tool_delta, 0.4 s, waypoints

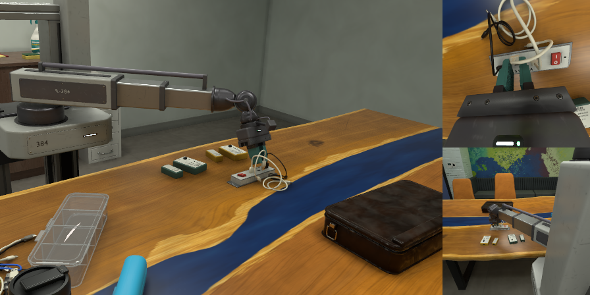R 149 487 1285, 29 91 -31, -74 0 -67, 14. Base. Camera 545, 2 33 94, 100 -6 0

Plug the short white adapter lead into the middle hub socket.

R486500493499499500486 B500500500
